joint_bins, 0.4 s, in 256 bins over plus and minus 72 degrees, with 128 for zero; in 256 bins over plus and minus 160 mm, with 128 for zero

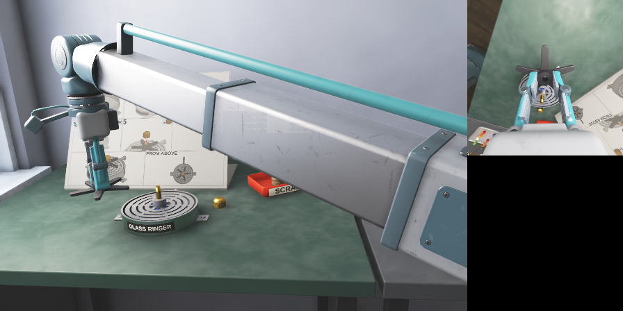R joints 3 103 218 217 0 -102 -71, 923 -40 110, 0 0 -100, 93 -37 0, 28. Torso joints 514. Base. Camera 270 370 362, 59 -75 -29, -79 -61 -6

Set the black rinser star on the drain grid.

137 128 116 116 128 128 119 0 128 128 128 128
